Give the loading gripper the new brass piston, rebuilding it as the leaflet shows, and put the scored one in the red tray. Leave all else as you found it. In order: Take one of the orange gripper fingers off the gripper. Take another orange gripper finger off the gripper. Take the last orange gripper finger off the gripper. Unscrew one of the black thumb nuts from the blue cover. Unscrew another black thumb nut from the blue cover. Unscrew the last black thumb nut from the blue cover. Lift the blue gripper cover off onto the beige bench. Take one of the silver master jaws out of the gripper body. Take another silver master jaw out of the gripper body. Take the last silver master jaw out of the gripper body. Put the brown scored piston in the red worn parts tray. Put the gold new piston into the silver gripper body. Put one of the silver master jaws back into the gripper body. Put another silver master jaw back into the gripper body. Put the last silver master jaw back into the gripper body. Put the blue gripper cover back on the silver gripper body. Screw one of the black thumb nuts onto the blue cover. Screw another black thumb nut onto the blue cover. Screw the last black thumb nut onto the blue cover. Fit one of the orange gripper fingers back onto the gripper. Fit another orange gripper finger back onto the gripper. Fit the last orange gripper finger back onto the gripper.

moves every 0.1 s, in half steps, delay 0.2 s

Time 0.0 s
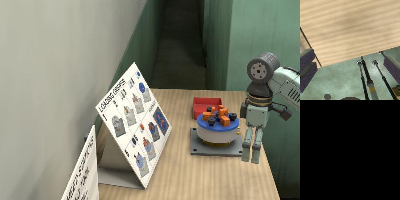C524 R573654512500600500537500593120e644634474

hold
B501499500
B502495500
B504489500
B506482500
B509477500
B511472500
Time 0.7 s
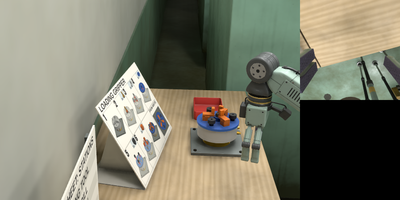C524 R573654514500600501537500593120e644634476

B512468499
B513464499
B515461499
B516458500
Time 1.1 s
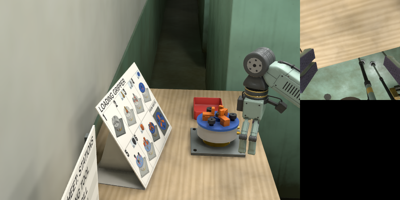C524 R573654526500600501537500593120e644634488

B517456500
B517456500
B517456499
B517456499
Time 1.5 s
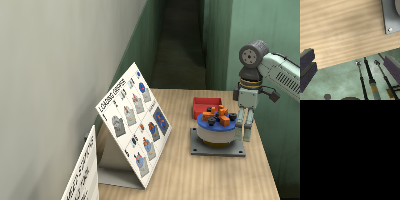C524 R573654542500600500538500593120e644634506

B516457500
B515459500
B514462500
B513465499
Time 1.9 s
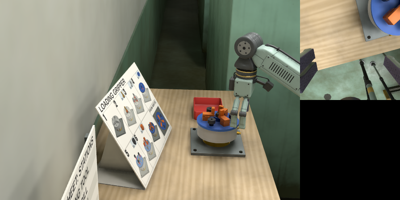C524 R574654564500600500538500593120e645634526

B512470499
B510475500
B508480500
B505485500
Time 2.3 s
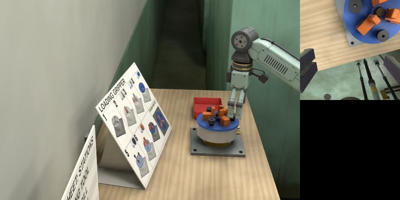C524 R575654579500600500538500593120e645634541

B503491500
hold
hold
R498500501500500500460
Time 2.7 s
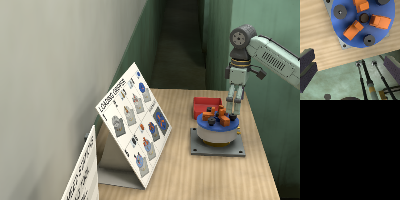C524 R575654587500600500538500593120e645634549

R488498510500496500460e498482507
R473498521500490500460e493460517
R449496537500480500460e466454532
R428494552500474500460e438464543
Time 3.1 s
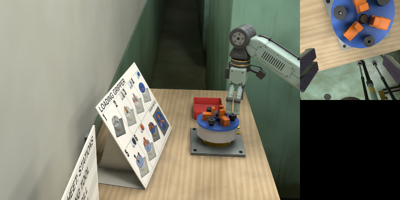C524 R574654588500600500537500593114e645633549

R415496563500470500460e421472550
R419500561499470503460e424478551
R437506547499476503460e443490539
R461510529501486502461e465498524
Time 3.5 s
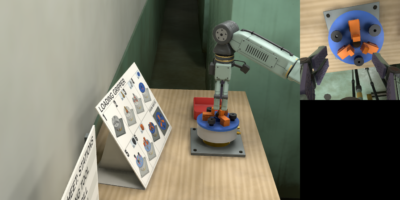C524 R561653597501600500521499598080e634625557

R481508512501492502500
hold
hold
hold
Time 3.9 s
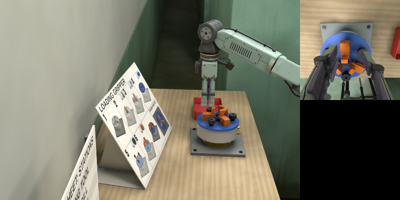C524 R552654604500600500509500600048e626623563

R499506492
R497514484
R496532482
R498546486
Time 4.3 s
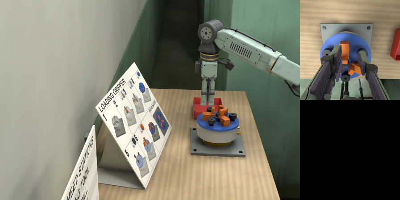C524 R551654604500600500508500600032e626623563

R499550492
R499546496e505518488
R500534500
R500524500
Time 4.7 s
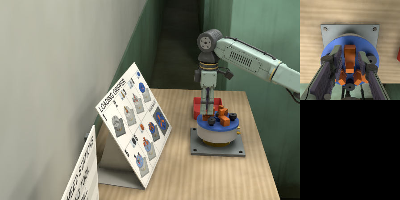C524 R551663601500600500508500600032e627628560

hold
R500504500
hold
R500500500500500500484
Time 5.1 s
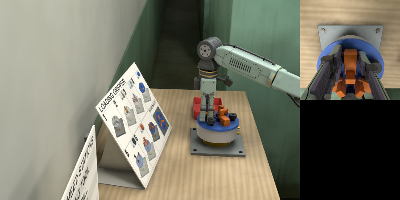C524 R551668601500600500508500600032e627630559

hold
hold
hold
hold
hold
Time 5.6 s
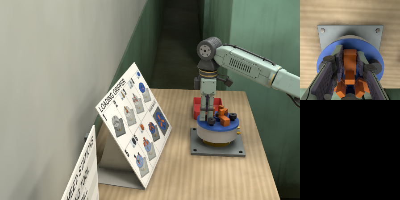C524 R551668601500600500508500600026e627630559

hold
hold
hold
hold
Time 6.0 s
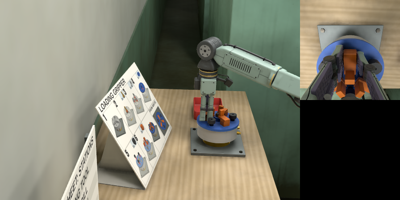C524 R551668601500600500508500600025e627630559

R500492500
R500482500
R500468500
R500464500
R500470500
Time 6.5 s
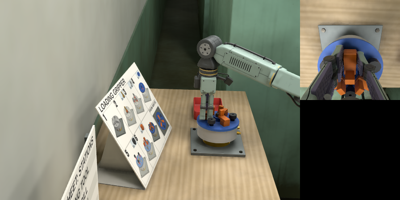C524 R551667601500600500508500600025e627630559

R500478500
hold
R500496500
hold
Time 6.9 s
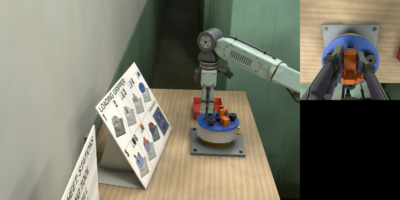C524 R551660601499600500508500600025e627627561

hold
R501486497500502500500
R501472489500506500500e504484505
R501464462500514500500e513486500
R504470432500518500500e520496490
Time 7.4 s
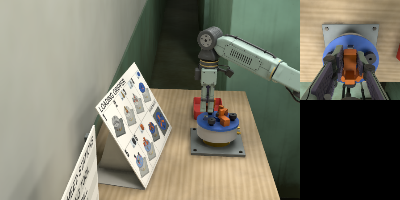C524 R551659601500600500509500600025e627627561

R504496406500522500500e526514477
R505524398500524500500e528526470
R505548396499526498500e530538468
R505556402500524500500e528534470
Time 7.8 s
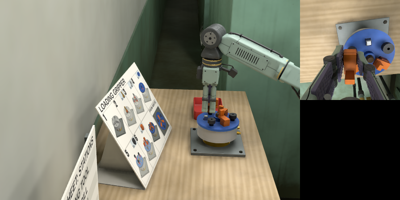C524 R551655586499600500523500597025e630626559

R504564406500524500500e534520475
R505570410498524501500e533520477
R505576417498526501500e526532477
R504582425500524500500e518548478
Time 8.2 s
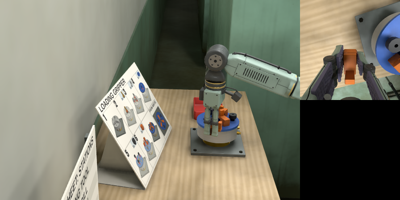C524 R552667566500600501539499592025e636633553

R501584445500520500500e513548481
R501580464498516501500e514540485
R501564483498512501500
R501542496
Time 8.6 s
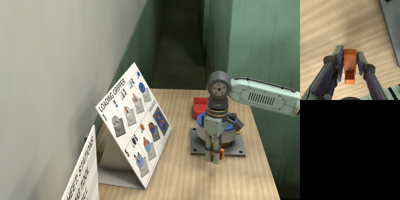C524 R553684552500600501554499584025e640641548

R500524500
R500514500500500500515
R500506500500500500509
hold
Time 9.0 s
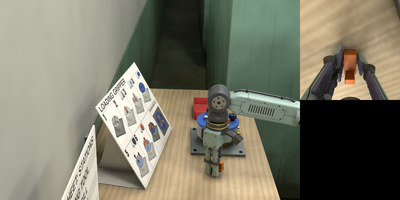C524 R553692551500600500557500582025e641646547

hold
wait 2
R500486500
R500472500
R500448500
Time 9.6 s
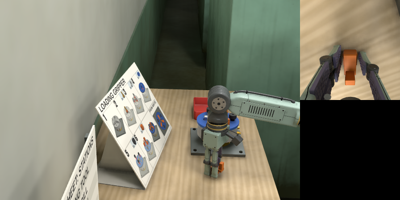C524 R553693551500600500557500582034e642647547

R501432504500500500503e493462511
R507422521500508500503e497458511
R513422540500518500497e501460510
R519426559500526500500e505462509
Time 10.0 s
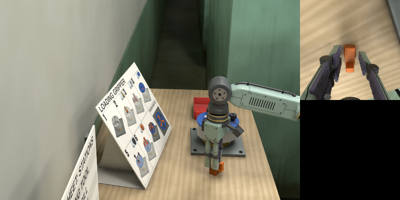C524 R553683551500600500557500582035e641642548

R522430571500530500500e505464509
R527436578500530500500e505470509
R527440579502530499500e501472510
R528446581502530499500e497474511
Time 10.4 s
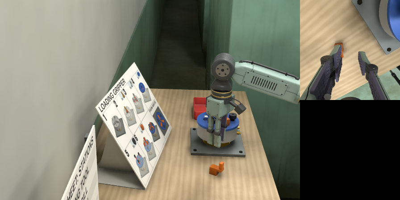C524 R556668562499600500569501572032e642634550

R527452584501528497500e493476513
R526464582501526497500e491480511
R524476576502524499500e492488509
R517496553502520499500
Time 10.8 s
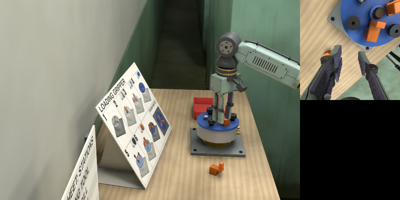C524 R562658577499600500582501558032e642628552

R508512527500512500500
R503512510
hold
R500500500502500499500
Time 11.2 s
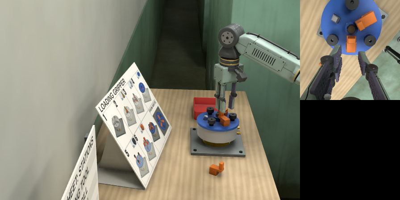C524 R566654590500600500590500544032e641627553

hold
R500504500
R500516500
R500530500
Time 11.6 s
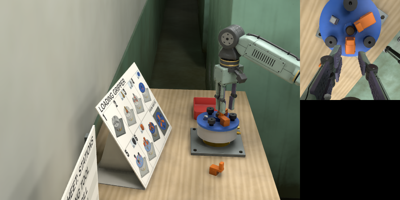C524 R566655591500600501590500543032e641628553

R498548501e503520491
R500556500e505524488
R500548500e505520490
R500532500
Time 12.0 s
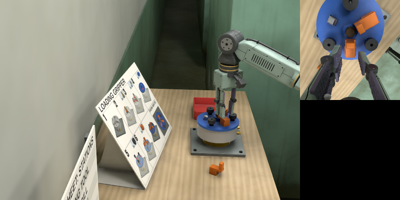C524 R566661591500600501590500543032e641631551

R500514500
hold
R500500500
R500500500500500500484
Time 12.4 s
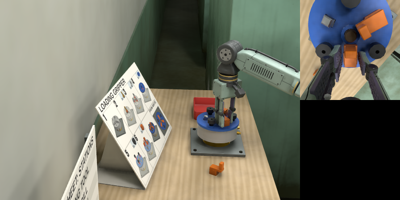C524 R566668591500600501590500543032e642634550

hold
hold
hold
hold
hold
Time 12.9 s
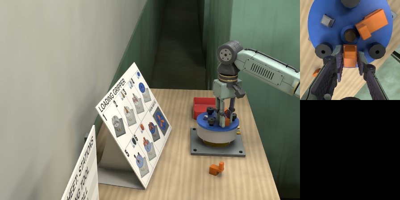C524 R566668591500600501590500543026e642634550

hold
hold
R500492500
R500484500
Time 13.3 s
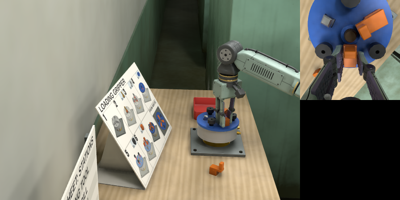C524 R566668591500600501590500543025e642634550

R500468500
R500464500
R498468501
R500478500
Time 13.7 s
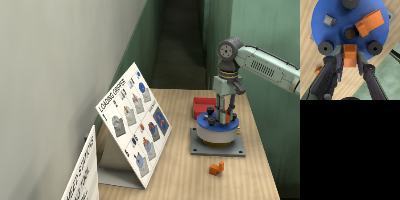C524 R566665591500600501590500543025e642633550

R501488502
hold
R500500500
hold
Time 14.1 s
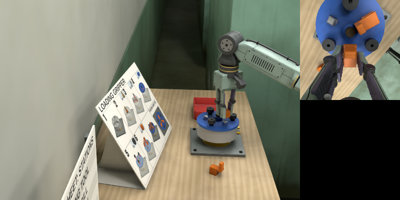C524 R566660591500600501590500543025e641631551

R501500497
R505498488500504500500e510494499
R512498471500510500500e528484495
R522508443500520500500e548488487
R532520421500528500500e558510477
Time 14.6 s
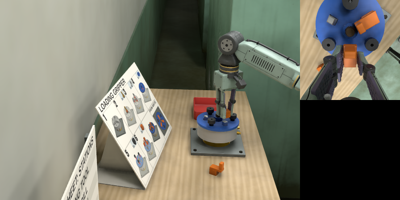C524 R566660590500600500591500542025e642631551

R535540411500534500500e561524474
R533556412500536500500e564522478
R530576421500538500500e556532478
R524588438500538500500e551526484
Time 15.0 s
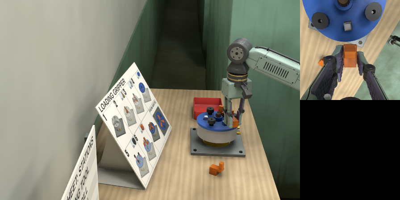C524 R571663578500600501596500528025e653632547

R517594461500534500500e538530486
R510584480498526501500e522532489
R504566492498516501500e510532491
R501546497e503522495
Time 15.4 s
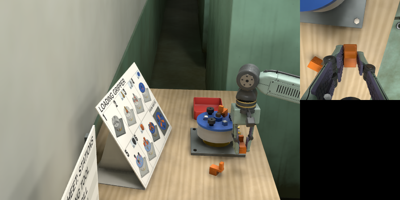C524 R577682562500600501600500499025e663637543

R498524501e501510497
R500512500500500500515
R500504500500500500509
hold
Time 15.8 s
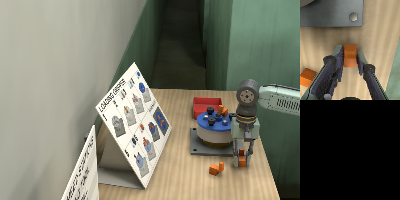C524 R577692561500600500600500492025e665642542

hold
hold
R500500500
hold
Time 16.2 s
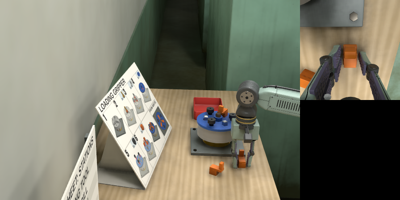C524 R577693561500600500600500492034e665643542

hold
R500486500
R500468500
R500442500
R499420503500502500503e493460511
R495406518500512500503e484452516
R491402538500522500497e474452519
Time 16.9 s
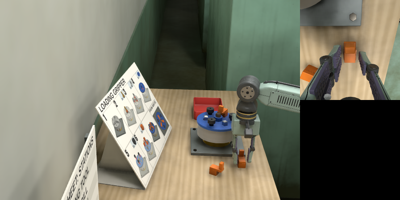C524 R577687561500600500600500492034e664640543

R488414561500526500500e464458520
R483422579500528500500e455458523
R481436592499528498500e449464525
R479446601501528497500e436478524
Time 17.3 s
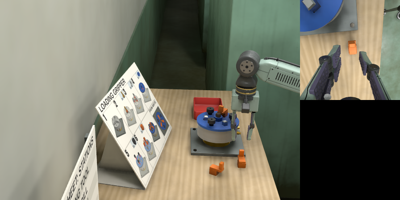C524 R576667568500600500598501480033e660631546

R478458601502528499500
R477466606502528499500e426496525
R478478603500526500500e427498529
R480492596500524500500e436498529
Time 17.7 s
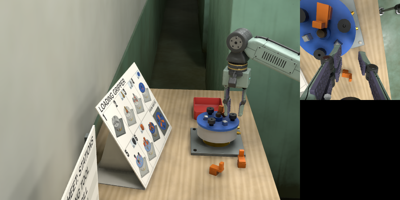C524 R572656588500600500592500460032e648625551

R486506569500518500500e456502520
R493516538502512499500e478506509
R497514516
hold
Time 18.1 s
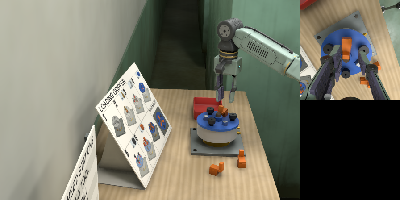C524 R568653607500600500584499446032e635625557

hold
hold
R500516500
R500532500
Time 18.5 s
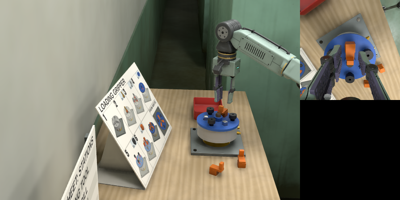C524 R568655609501600501583500444032e634625557

R500550500
R500556500e504524486
R500548500e505516490
R502532499
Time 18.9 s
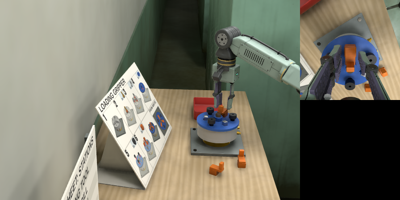C524 R568663609501600501583500444032e634629556

hold
R500504500
hold
R500500500500500500484
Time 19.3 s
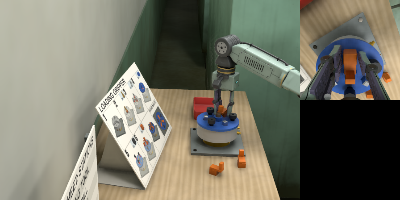C524 R568668609501600501583500444032e635632554

hold
hold
hold
hold
hold
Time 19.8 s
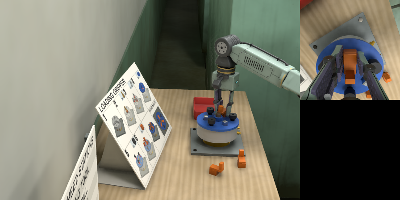C524 R568668609501600501583500444026e634632554

hold
hold
hold
hold
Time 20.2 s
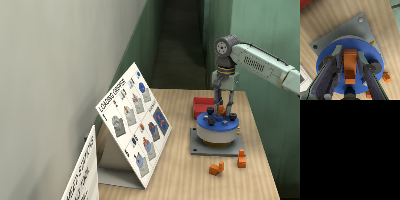C524 R568668609501600501583500444025e634632554

R500492500
R500484500
R500470500
R500464500
R498468501
R500476500
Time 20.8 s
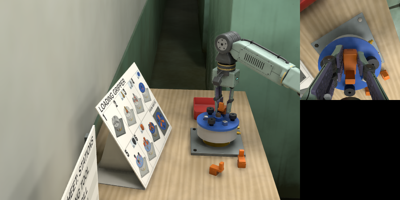C524 R568664609501600501583500444025e634631555

R500488500
hold
hold
R490494507e494490508
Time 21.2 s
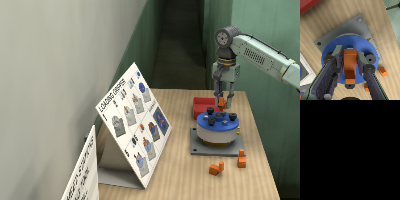C524 R568660609501600501583500444025e634629556

R477488520e479484519
R452488540498498501500e453482536
R431494555e434486550
R418506566501496502500e423492560
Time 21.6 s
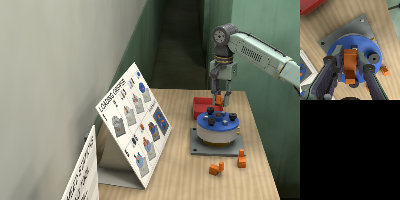C524 R566659611501600501583500444025e632627558

R415522569501496502500e423502562
R420544565501496502500e431516555
R428564558499496503500e438528549
R443584545499496503500e453538532
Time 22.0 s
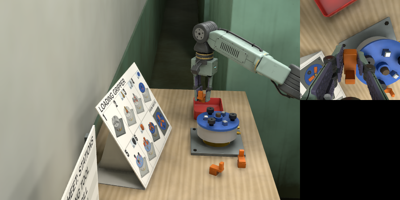C524 R548661625501600501584499446025e617625569

R458596534501496502500e466544517
R475600520501496502500e481546500
R488592510501496502500e491542490
R497570503
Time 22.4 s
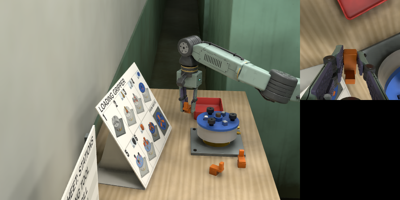C524 R537678634501600500586499448025e606632578

R500546500
R500526500
R500514500500500500515
R500506500500500500509
